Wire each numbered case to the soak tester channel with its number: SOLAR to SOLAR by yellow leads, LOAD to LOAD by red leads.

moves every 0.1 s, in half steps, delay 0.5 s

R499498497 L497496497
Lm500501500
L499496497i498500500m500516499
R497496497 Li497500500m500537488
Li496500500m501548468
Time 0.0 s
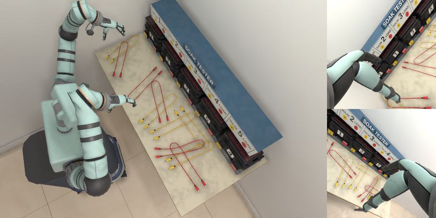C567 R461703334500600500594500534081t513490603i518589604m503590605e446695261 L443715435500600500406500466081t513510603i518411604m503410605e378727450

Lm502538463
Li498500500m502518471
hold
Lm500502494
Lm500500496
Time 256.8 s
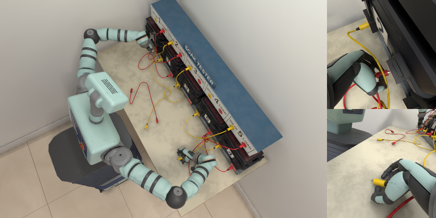C567 R530818302449582476458500591013t514521591i514557591m506537562e517749248 L490806481563575480548442434000t509470591i515453593m506462552e400754467

L509492495
hold
hold
L504494495
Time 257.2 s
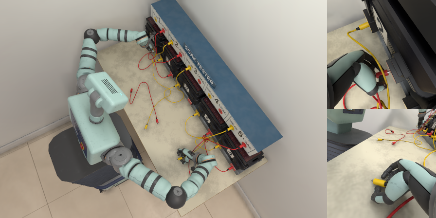C567 R529818302449582476458500591013t514521591i514557591m506537562e517749248 L490805480562575480548442434000t509470591i515453593m506462552e400754466

L501494494t508481488i504519485m500501502
Lt506494496i501505494m500501505
L501496494t505504500i499494498m500501508
L501498494t504506501i499493499m500500506
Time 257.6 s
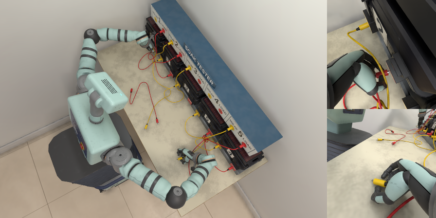C567 R529818302449582476458500591013t514521590i514557591m506537562e517749248 L490805480563575480548442434000t509470591i515453593m506462552e400754466

L500500496t504506500i499493499m500500502
L500502496i499495500m500500502
Ri500500501m499499501 L499502497i500499500
Rt498499501
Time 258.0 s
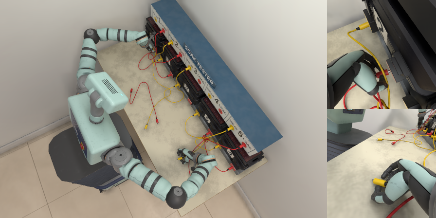C567 R530818302449582476458500591012t514522590i514557591m506537562e517749248 L490805480563575479547442433001t511471591i515451592m506463555e399754466

Lt500501500m499500502
Li500501500m499500503
hold
Lt499500500
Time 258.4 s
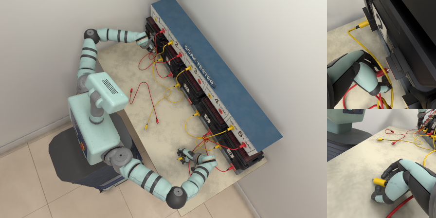C567 R530819302448582476458500591012t515523590i514557591m506537562e517749248 L490806479563575479547443433010t515476590i514444591m506463560e399754466

Lm500500502
Rt498498500i500501500m501501500 Lt499498500i500503500m500500501
L499498497t500496500i501505500m501500500
Rt498498501i499501500 L499496497
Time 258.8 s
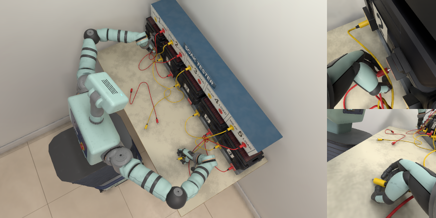C567 R530818302449582476458500591011t514522590i514556592m505536563e517749248 L490806479563575480547443433010t516477590i515445591m505463562e399754467

L499496497t500497500i501505500
Lt500498500i500499500
hold
Lt500497498i501506497m499500499
Lt501488493i503516491m500500498
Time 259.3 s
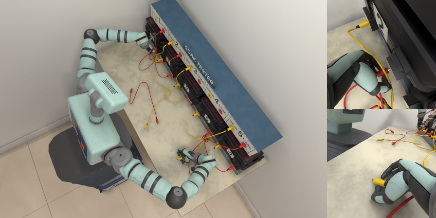C567 R530819302448582476458500591012t514522590i515557591m505537563e517749248 L490806479563575480547443433007t515475590i515447592m505464563e399754467

Rt498499500 Lt503480487i505522485m500500497
Lt503478486i505522484m500500497
L500494500m500500497
Lt503478485m500500497
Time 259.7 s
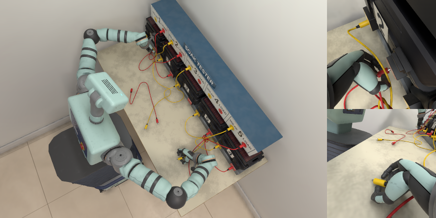C567 R530818302449582476458500591013t514522590i514557591m506537563e517749248 L490806479563575479547443433004t515472590i515448592m506464563e399754467

Ri499501501 L502494501t503477485i505522484
Lt504477484m500500497
Rt498499500
Lt504477483i505523482m500500497
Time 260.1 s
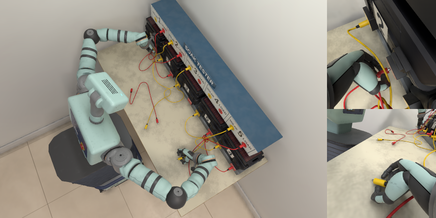C567 R530818302448582476458500591013t514522590i514557591m506537563e517749248 L490806479563575479547443433001t515471590i516452590m506464560e399754467

hold
hold
Rt499499500
L502494501t504476483i505524482m500499499
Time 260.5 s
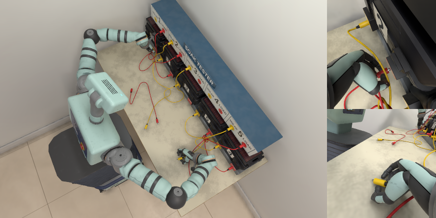C567 R530818302449582476458500591013t514522590i514557591m506537563e517749248 L490806479563575479547443433000t514471590i515452591m506464557e399754466

L506492502
Ri500500501 L509490504
Rt500501500i500497499m500500499 L511490505
Rt501505499i501494498m500500497 L511492505
Rt501508499i501492497 L509492504i506525480
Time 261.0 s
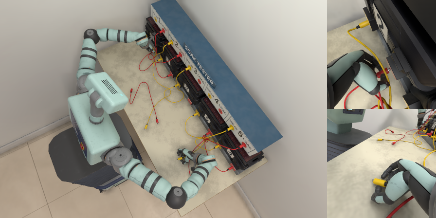C567 R530818302448582476458500591013t514522590i514557591m506537563e517749248 L490806479563575479547443433000t514470590i516452592m506464554e399754466

Rt501500501i500502500m500499501 L507492503
Rt500497502i499505502m499500502 L508492501
Rt500495502i499506502 L508490497
Rt500495502m500500501 L507494494
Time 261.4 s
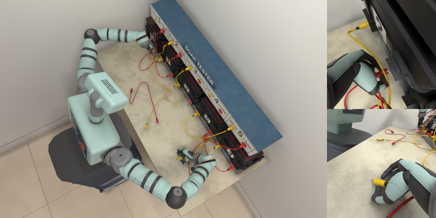C567 R529818302449582476458500591012t513521589i514556591m506537562e517750248 L490805480562575479548442434000t511470590i515452592m506463553e400754466

L509496495
Rt499497501 L508498497
L506500501
L506498502
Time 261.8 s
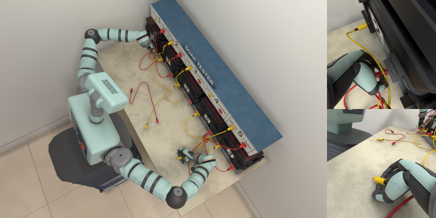C567 R530819302448582476458500591008t515525590i515554591m506536562e517750248 L491805480562575479548443433000t511470590i515452592m506463553e401754466

Rt499499500 L505496504
L507496503
L508496501
Rt498499500
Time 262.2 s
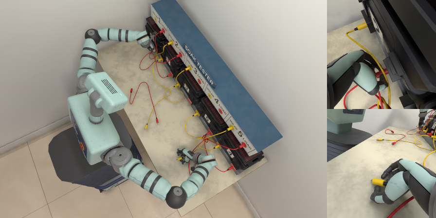C567 R529818302449582476457500591013t515521591i514557591m505537563e517749249 L491805480563575480548442433000t512470590i515452592m506463553e401754467

hold
Rt498500500
L508496501
Rt499502500i500497500 Li506524481
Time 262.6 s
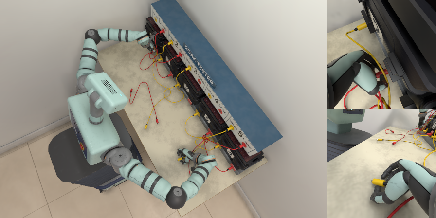C567 R529818302448582476458500591013t515521591i514557591m505537563e518750249 L491805480562575480548442433000t512470590i515452592m506463553e401754466

R499498497t500505500i501495500 L503496497t505484490i504517488m500500502
R497498497 L500496496t504498497i501503496m500500505
Ri500495500 L500494496t502508501i499492499m500499507
Rt500503500i500495500 L498494495t502509501i499491499m500500505
Ri500495500 L493494495t501510502i499491500
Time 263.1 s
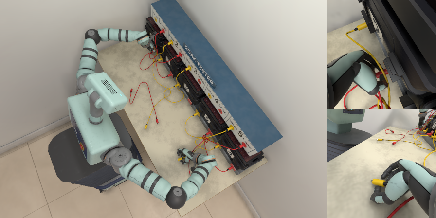C567 R529818302449582476458500591013t514521590i514557591m505537563e518750249 L491805480562575480548442434000t512470590i515452592m506463553e401754466

R496496498t500502500i501495500 L487494494t501507500i500495500m500501503
Rt500498500i501495500 L479492493t500505500i500499501
Rt500504498i501495497m500500499 L470486494i500501500
Rt501513493i502488492m500500497 L461478494t500499500i500502500
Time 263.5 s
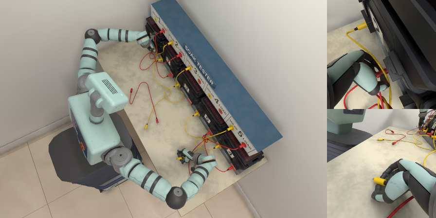C567 R529818301448582476458500591006t515525590i515551592m506537563e517749248 L491805480563575480547443433005t514473590i515448591m506462558e401754467

Rt501514494 L455470489t500497500
R498492499i501492496m500500497 L448460473500504500500
R498482499500498500500m500500497 L450454454503510499500
R498466506504492495500t501508497i501493497 L476452435507524499500
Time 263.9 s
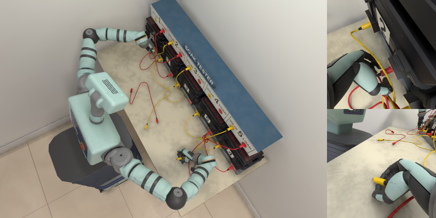C567 R529818301448582476458500591004t515525591i516546592m506537563e517749248 L487803479563575480547443433017t514482591i514442592m506463562e396752466

R499454513509484489500t499502502i499499502m500500504 L504454421510534498500
R499456517514470482500i500498501 L518458414510536498500
R498460521521460476500t500504501 L524464410511536496500
R495462522522456475500e502480512 L524466408511536496500
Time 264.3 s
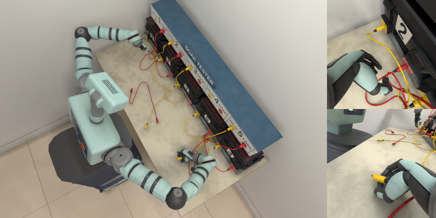C567 R529817301448582476457500590000t515532588i517541589m506537559e517749248 L478797475563575479546443432014t515479591i514443591m506463562e388748465

R496464520522454475500t501505500e503478514 L522468405511534496500
R497464523522454475500t501506500 L520472404513534495500e551494503
R498464525521454476500t501506499 L521476402513534495500e556492502
R500464526521454476500t501507498 L521480402511532494500
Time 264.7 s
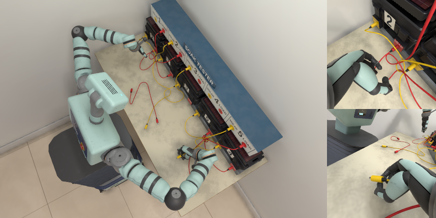C567 R530808305465591476439497579000t514532591i517541591m506537562e516745247 L480787454557576470523449417013t515479591i514443591m506463562e387745464

R500472520514464482500t501506496i500495497m500500499 L515486426509524495500
R498486510506484492500t503515489i502486489m500500497 L505494467
Rt505522481i504480481
Rt506524479i505478478m500500497
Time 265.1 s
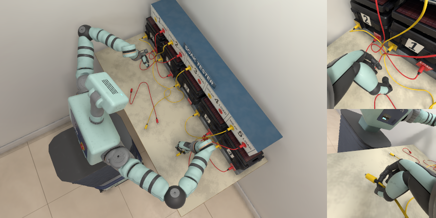C567 R530802310488598483417499556000t514534592i517542592m506537563e516742249 L484782436552578464502457410013t515479591i514443591m506463562e395744464

Rt505522482i505480481m500500497 L496498498500500500500
R497502503495502502500t504518487i504483486 L500500480503510499500
R495508507489502506500t504514490i503486489m500500497 L503504458504520495500
R494514508483504510500t503512492i502488491 L505510437507530494500
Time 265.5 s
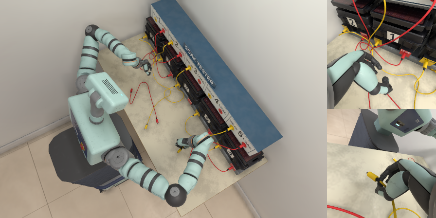C567 R531798314501600490408504538000t514536591i516543592m506537561e516739251 L487780423548578461489462408013t515479591i514443591m506463562e405743464

R493518510479506513500m500500497 L507516418509538493500
R493522512477506514500 L508518405514540493500
R493522512475506513500i502488491m500500498 L509518404516538494500
R491522511475508513500m500500498 L509520404518538495500
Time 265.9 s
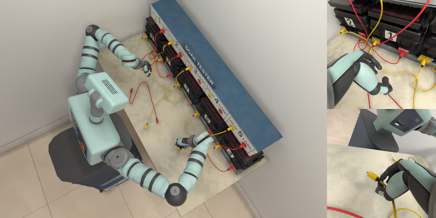C567 R530798314499599488408504539000t513536591i516543592m506537558e516739251 L487780420547579460483463409013t515479591i514443591m506463562e406743464

R491520511477508514500m500501498 L506522405519536495500
R491520511479506513500 L506524407521538496500
R492520509479506513500 L508526412524538495500
R494518508483504510500 L505528424524536495500
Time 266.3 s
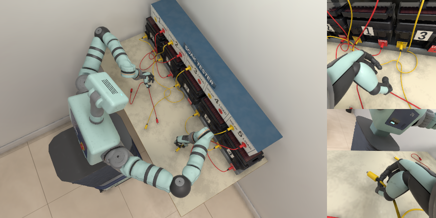C567 R529803316489595471409502542000t514536591i517542592m506537555e521741259 L489785401539581455457473414013t515479591i514443591m506463562e418745462

R495520507489502506500 L504530436523534497500
R494522504494502504500 L503532453518524499500
R497524501 L501532468509512500500
R498522499 L499522482503504499500
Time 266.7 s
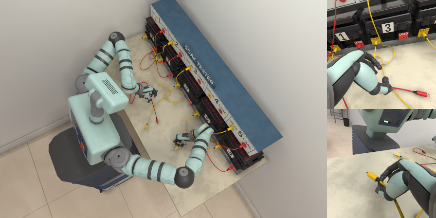C567 R527808318477587456411500546000t513536591i516543592m506538553e526744269 L491791381529587459433488427013t515479591i514443591m506463562e438744453

R497516501
R497510501
R497506501
hold
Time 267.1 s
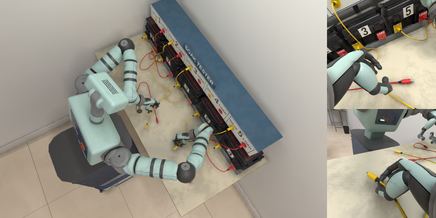C567 R527813319472582450412500548000t513536591i516542592m506538553e528748274 L492799368522592468419499441013t515479591i514443591m506463562e453743441

hold
hold
hold
hold
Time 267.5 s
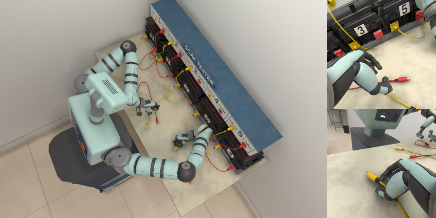C567 R527818319472582450412500548000t513536591i516542592m506538553e528750275 L492801367523592468418500442013t515479591i514443591m506463562e455744438

R496496500
L496496500
hold
L497498501
hold
L498500499
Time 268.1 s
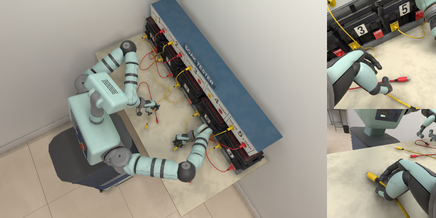C567 R527818319472582450412500548000t513536591i516543592m506538553e529751275 L492801367523592468418500442013t515479591i514443591m506463562e455744438

Rt502508494i501492494m500500501 L509524484e517502481
Rt501497498i499503498m500499505 L521554466500502500500e536502452
R498496499t501488500i499513500m500498507 L522564464e537498444
Rt501486501i498514500m500499507 L516558472e530498450
Rt500488502i498511501m500500505 L507540483e520500465
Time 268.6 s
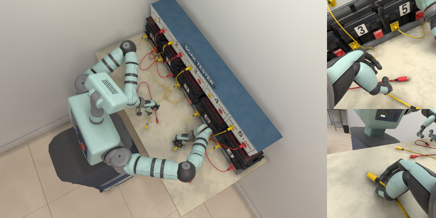C567 R526818319472582450412500548000t513536591i516543592m506538553e529751275 L492801367523592468418500442013t515479591i514443591m506463562e455744439

Rt500492500m500501503 L501526494e511506481
R494496498t500495499 L498514499e505504489
R491498492 L498508499e503500493
R490496487 Le502500496
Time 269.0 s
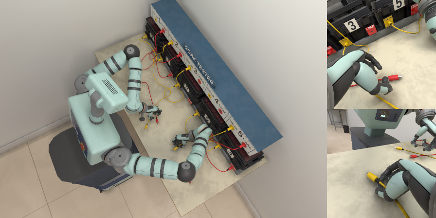C567 R526818319472582450412500548000t514533590i516546591m506537557e529751275 L496811361522592468418500443013t515479591i514443591m506463562e461743430

R491496485
R493498491t500501500 Lt499500500i500502500
R494496498 Lt500496498i501505498m500500498
Lt499500500i500499500m500500501
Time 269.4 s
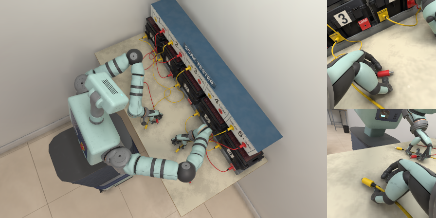C567 R526818319472582450412500548013t514521591i514556592m506537562e528750275 L497818359522592468418500443013t515479591i514443591m506463562e464743424

Rt500501500 Li500498500
Rt500501500 Lt500502501i499497501
Rt500501500
Rt500501500
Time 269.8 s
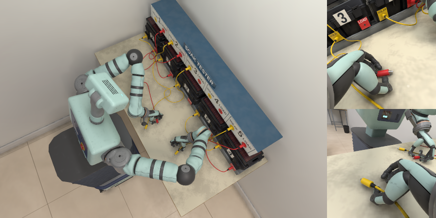C567 R525818316472582450412500548015t514519590i514557592m506537562e528750272 L497819359522592468418500443013t515478590i514443591m506463562e465743423

Rt500501500
Rt499495501i499506500 L497496501t500495500i500505500
R498496499t499488501i499511500 L497494501
R501494498t498482502i499514502
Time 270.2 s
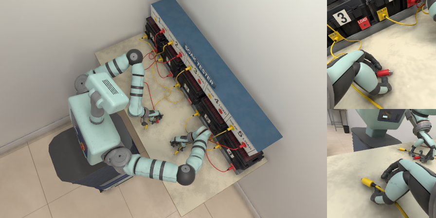C567 R525818316472582450412500548013t514521590i514557592m506537562e528750272 L497819359522592468418500443012t514478590i514443591m506463563e465743423

R501492498t499487502i499510502 Li500505500
R501492498t499495501 Li500505500
R501492498 Lt500499500
R501490498t500502500 Lt501499498i501503498m500500499
